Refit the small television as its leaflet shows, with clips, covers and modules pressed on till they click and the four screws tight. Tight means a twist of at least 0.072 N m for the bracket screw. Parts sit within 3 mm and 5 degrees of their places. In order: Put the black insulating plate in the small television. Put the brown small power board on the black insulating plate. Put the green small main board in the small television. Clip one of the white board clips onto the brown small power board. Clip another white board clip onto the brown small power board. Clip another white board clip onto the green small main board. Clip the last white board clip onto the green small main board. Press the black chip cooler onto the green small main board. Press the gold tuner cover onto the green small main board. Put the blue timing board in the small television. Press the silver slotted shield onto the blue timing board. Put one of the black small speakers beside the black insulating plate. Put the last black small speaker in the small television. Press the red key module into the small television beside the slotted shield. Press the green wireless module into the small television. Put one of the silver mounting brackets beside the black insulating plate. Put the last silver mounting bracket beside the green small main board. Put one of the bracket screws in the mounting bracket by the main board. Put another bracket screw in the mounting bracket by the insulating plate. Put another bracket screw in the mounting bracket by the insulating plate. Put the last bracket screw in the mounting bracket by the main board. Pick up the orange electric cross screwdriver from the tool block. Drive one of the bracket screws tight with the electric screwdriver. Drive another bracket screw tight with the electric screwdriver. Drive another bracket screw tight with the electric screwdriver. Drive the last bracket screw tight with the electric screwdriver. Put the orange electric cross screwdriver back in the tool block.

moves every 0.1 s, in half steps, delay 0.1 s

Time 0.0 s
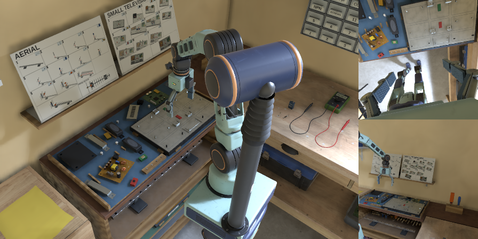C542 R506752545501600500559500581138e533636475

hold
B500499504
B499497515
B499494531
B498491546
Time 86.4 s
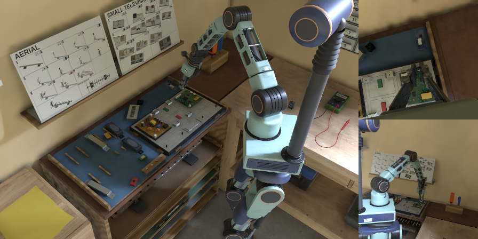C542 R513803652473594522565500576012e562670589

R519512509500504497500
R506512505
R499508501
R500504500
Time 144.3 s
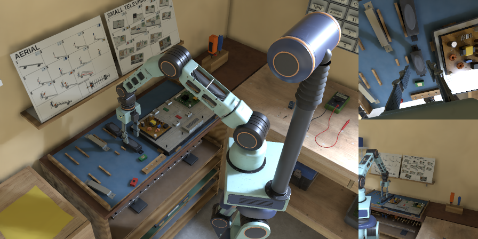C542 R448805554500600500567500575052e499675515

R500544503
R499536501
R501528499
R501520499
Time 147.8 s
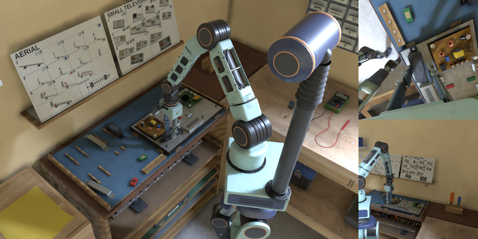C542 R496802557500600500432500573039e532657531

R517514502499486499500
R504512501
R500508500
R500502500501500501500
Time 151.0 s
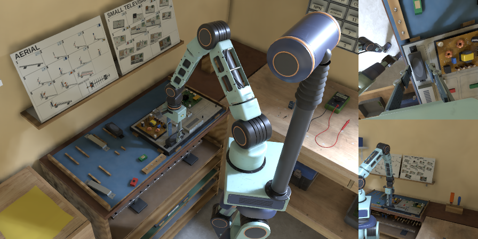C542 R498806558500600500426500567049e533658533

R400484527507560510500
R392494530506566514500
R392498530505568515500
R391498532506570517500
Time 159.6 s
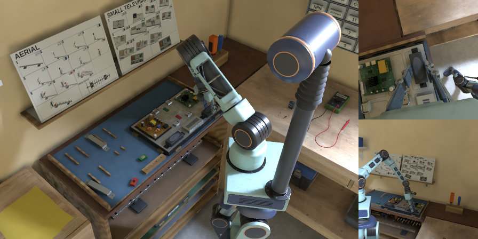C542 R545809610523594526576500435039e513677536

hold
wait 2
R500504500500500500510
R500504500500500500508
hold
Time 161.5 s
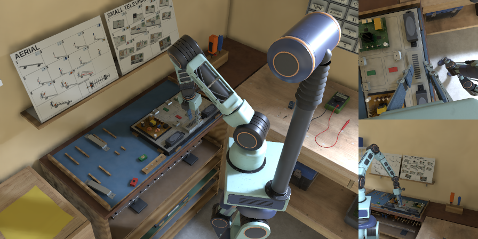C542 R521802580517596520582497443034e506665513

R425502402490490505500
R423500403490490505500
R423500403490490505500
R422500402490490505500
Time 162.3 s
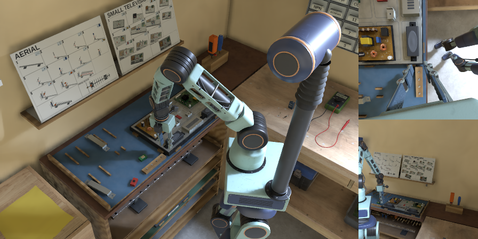C542 R487803538509599510589497455034e501660486

R422500402490490505500
R425502402490490505500
R422502402492490506500
R425500408493492507500
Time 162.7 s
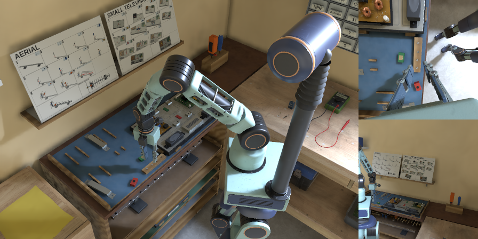C542 R469803514504600504593498463034e500661473

R437504419495492506500
R453508439496494504500
R473516464494496503500
R488518486
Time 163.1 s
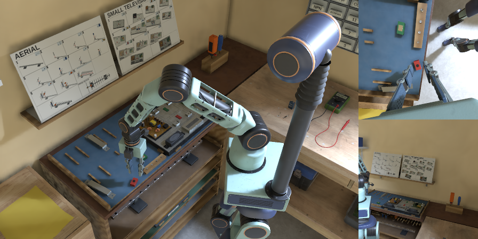C542 R457804500501600502595499467034e499663467

R497516500
R500510500
hold
hold
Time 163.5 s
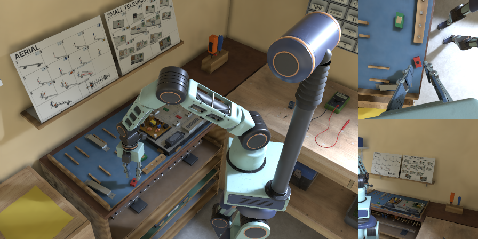C542 R455807498500600500595499468034e497665468

hold
hold
hold
R500516506
R502532510501500499500
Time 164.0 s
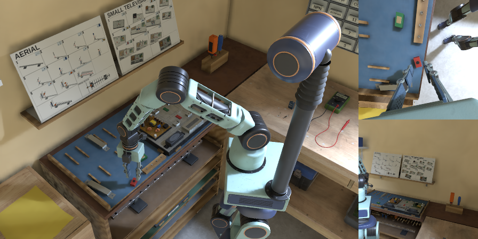C542 R456807498500600500595500468034e497665469

R500540508
R500536503
R500528500
R500520500
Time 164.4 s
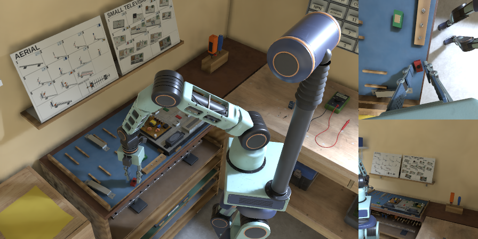C542 R456815499501600500595499468034e493671470

hold
R500504500
hold
R500500500501502501466
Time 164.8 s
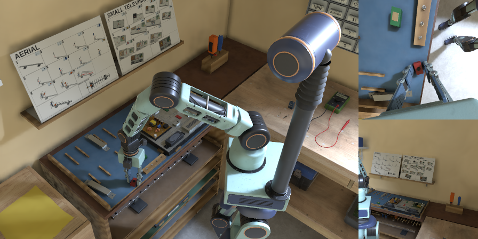C542 R456818499501600500595499468034e491672471

hold
R501498499500500500500
hold
R500500500
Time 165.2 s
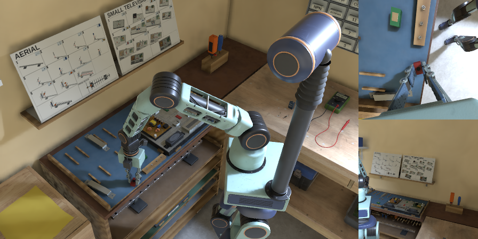C542 R456817499500600501595500468021e492672471

hold
hold
hold
R500480500
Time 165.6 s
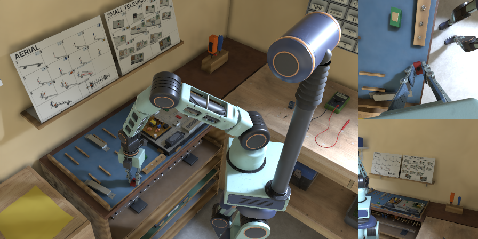C542 R456817499501600501595500468021e492672471

R501460501
R503446506500498500500
R508444515500494500500
R520454546500484500500
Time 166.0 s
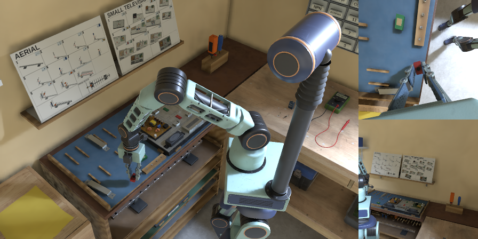C542 R456809500500600501595500469021e495667470

R538470579500474500500
R549486603499468499500
R552496612500466497500
R550500610501464499500
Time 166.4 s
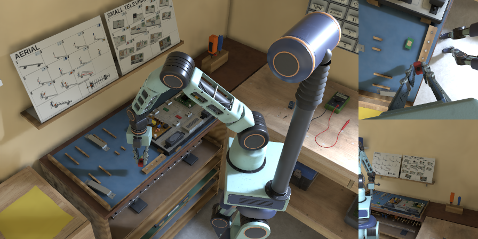C542 R465803518500600500599500488021e500661481

R552500612503462500500
R552500612501464501500
R552500612500464500500
R553500613500462500500
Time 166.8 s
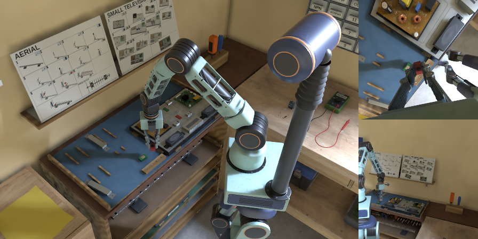C542 R477803545500600500598500519021e506660504

R553500610501462501500
R555500611503464500500e529514571
R552500609501464499500e528518567
R550500610501464499500e533520570
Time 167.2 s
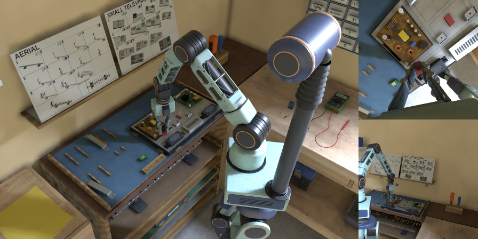C542 R487803565500600500591500542021e511662517

R552500612501464501500e539522569
R553500610501464501500
R551500603501466501500
R540506586503470500500
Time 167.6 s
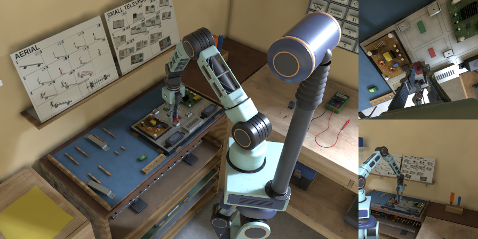C542 R500803592500600500574500567021e521669536

R530514567503478500500
R517520535501488499500
R506520511
R500514500
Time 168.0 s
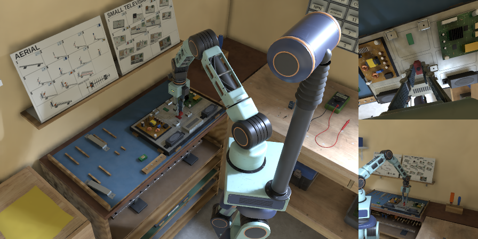C542 R504807601500600500566500575021e524673542

R499508499
hold
hold
hold
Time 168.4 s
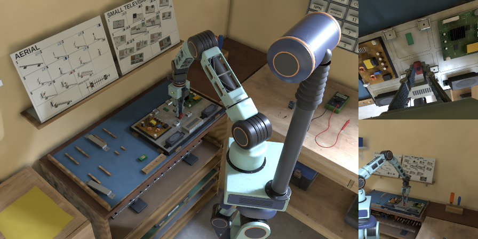C542 R504808601500600501566499575021e524675543

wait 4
R500506497
R498510496499500501500
R498512496
R500510500
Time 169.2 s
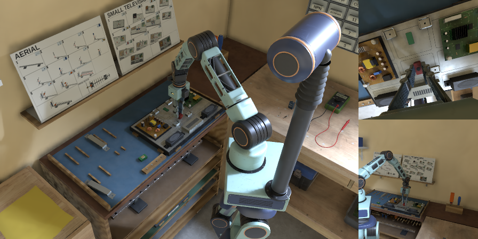C542 R504810600500600500566500575021e524675543

R500510500
R500508500
R500506500
hold
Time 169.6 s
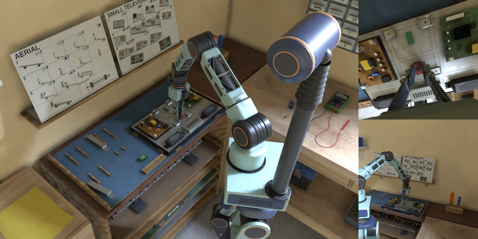C542 R504811600500600500566500575021e524676544

hold
R500512500
R500522500
R500528500
R500534500
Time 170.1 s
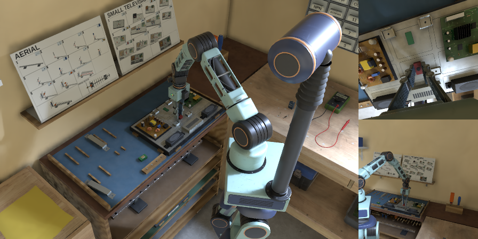C542 R504812600500600500566500575021e524677544

R500536500
R500538500
hold
hold
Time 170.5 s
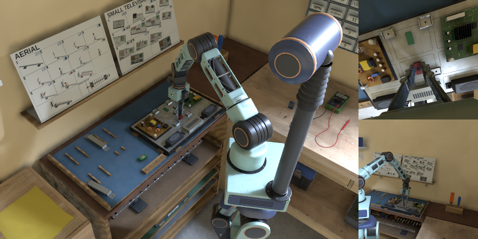C542 R504812600500600500566500575021e523678545

hold
R500526500
R500514500
R500508500
R500502500
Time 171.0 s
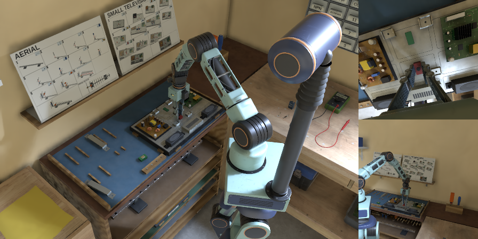C542 R504812600500600500566500575021e524677544

R500498500
hold
R500496500
hold
hold
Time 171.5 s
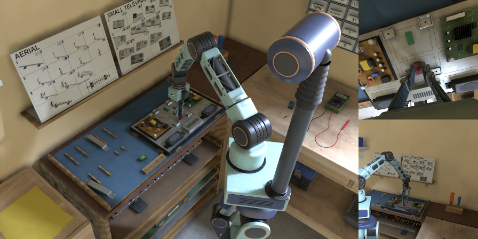C542 R504812600500600500566500575021e524677544

R500496500501500501510
R500496500501500501508
hold
hold
hold
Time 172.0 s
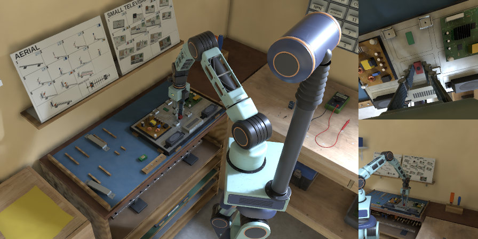C542 R504811600499600500566500575029e524676544

hold
R501482499
R496464493500496500505
R475462463501476499500
R455476428500456497500
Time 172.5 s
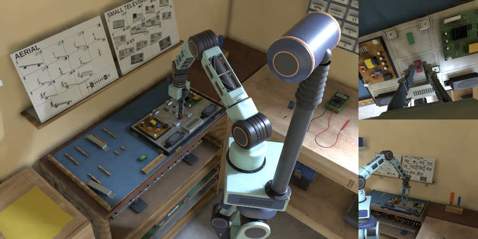C542 R504807600499600501565500576029e525673542

R443490411499446499500
R439498404500440500500
R440500403500440500500
R437500400500438500500
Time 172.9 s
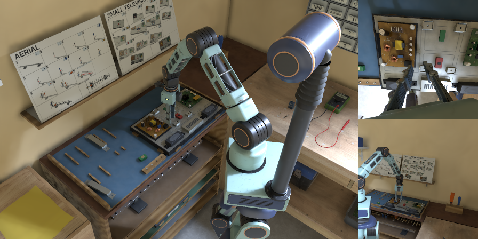C542 R493804583500600501533500595034e522666534

R439500402500438500500
R440500403499440499500
R439500402499440499500
R440500403500440500500
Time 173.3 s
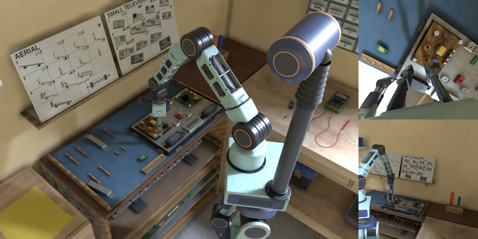C542 R479804561500600500487500599034e517663525

R440500403500440500500
R445502413500444500500
R455504428499456501500
R467506447499468501500
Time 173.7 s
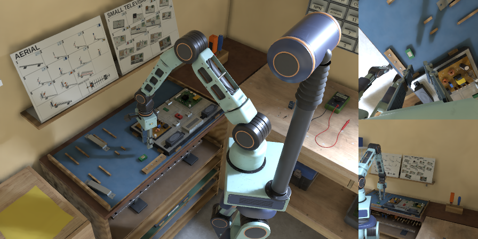C542 R467804541500600501445499583034e511662517

R482510469500482500500
R491514489500492500500
R497514497
R501508501
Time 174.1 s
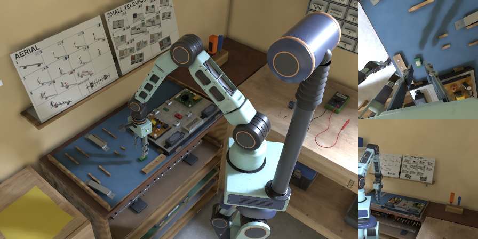C542 R462806533500600501432499573034e508663515

hold
hold
hold
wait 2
R500520500499500499500
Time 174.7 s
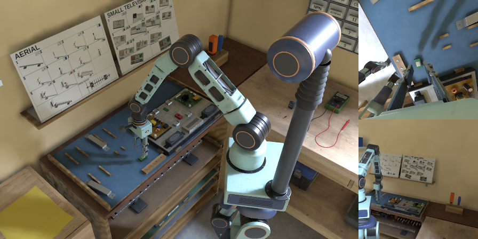C542 R462807533500600500432499573034e508664515

R503538500
R503542500
R500536500
R500528500
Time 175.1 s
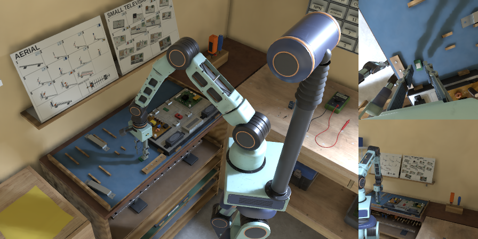C542 R462813533500600500432501573034e505668517

R500520500
R500510500
hold
hold
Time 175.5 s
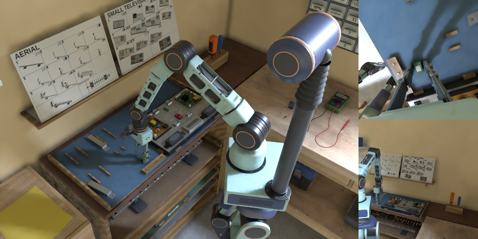C542 R462818533500600500432501573034e503671518

R501500499500500500466
hold
R500500500
hold
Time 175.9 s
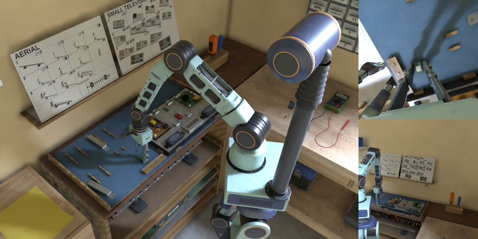C542 R462818533500600500432500573024e503671518

hold
hold
hold
hold
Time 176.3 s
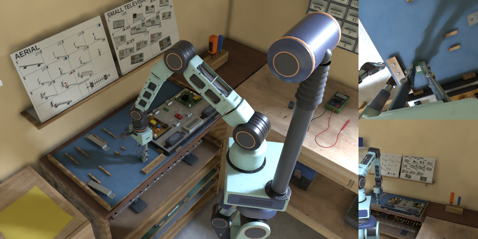C542 R462818533500600500432500573021e503671518

R500480500
R500458500
R500442503500502500500
R503442511500506500500
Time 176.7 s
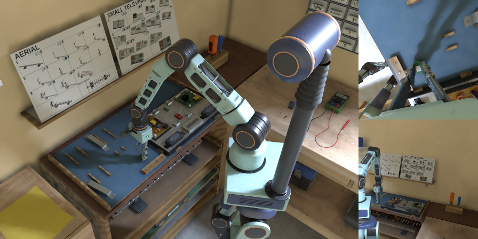C542 R462814533500600500432500573021e505668517

R514450543499522499500
R524462577499538499500
R532480604500552500500
R535494618500560500500
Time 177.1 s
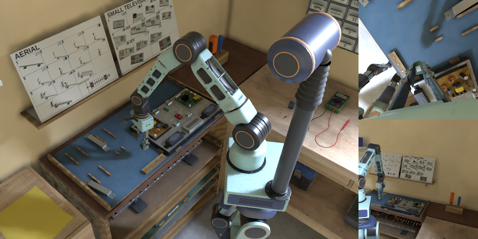C542 R465803542500600500444501583021e512662518

R536500622500562500500
R536502619501560501500
R536500622503562500500
R538500620501562499500
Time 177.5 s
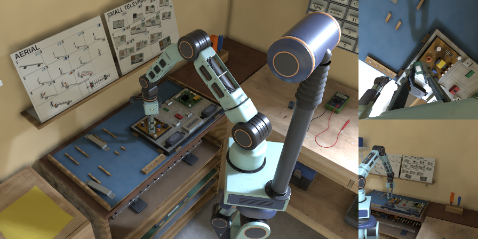C542 R474802571500600500493500600021e516668530

R538500620500560500500
R536500622501560501500
R536500622501562501500
R535504612501558501500
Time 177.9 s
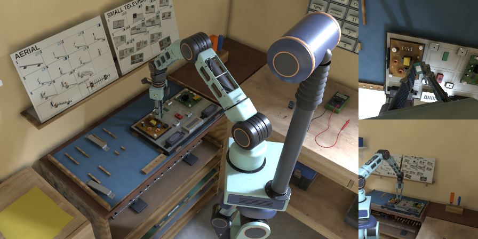C542 R482802597500600499538501592021e518678541

R530514594503546500500
R521526569503534500500
R508530535501518501500
R503524511
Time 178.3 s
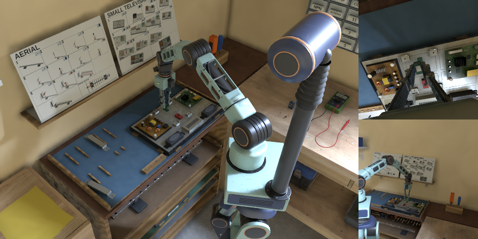C542 R487805614500600500564500577021e519687547

R500514500
R500510497501500499500
hold
hold
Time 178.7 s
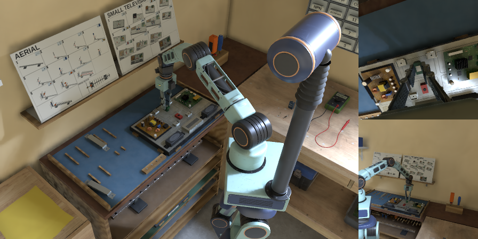C542 R487809615500600500566500575021e519690548

hold
R500500500
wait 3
R499504499
R500508497
R500512497
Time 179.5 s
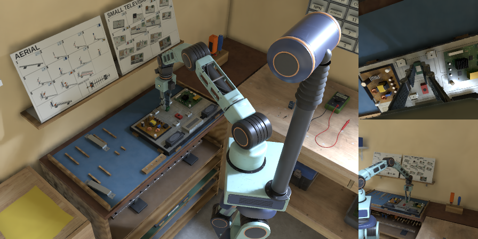C542 R487809615500600500566500575021e519691548

R500512500
R500510500
R500508500
R500506500
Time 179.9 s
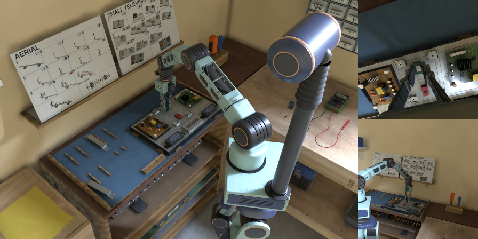C542 R487812615500600501566500575021e518692549

hold
hold
R500514500
R500524500
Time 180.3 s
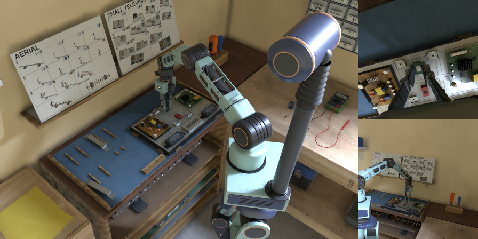C542 R487812615500600501566500575021e518692549

R500532500
R500536500
R500540500499500499500
hold
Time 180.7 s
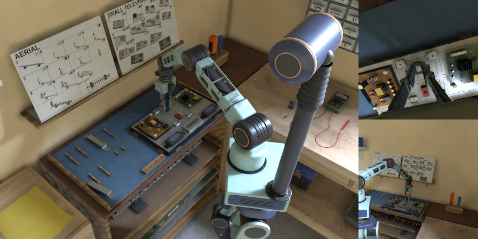C542 R487812615500600501566499575021e518693549

R500540500
hold
hold
R500528500
R500516500
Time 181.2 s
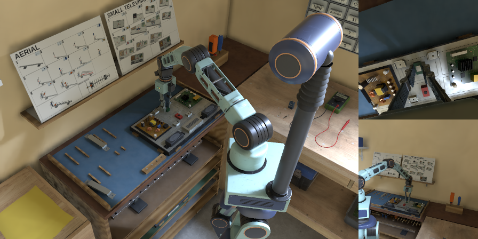C542 R487812615500600500566500575021e518694549

R500508500
R500502500
R500498500
R500496500
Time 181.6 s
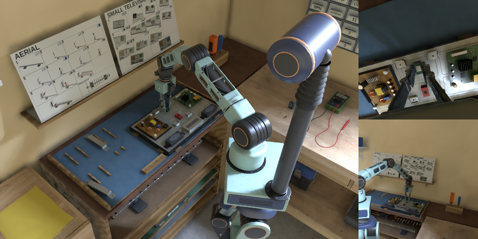C542 R487812615500600500566500575021e518693549

hold
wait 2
R500496500500500500510
R500496500500500500508
hold
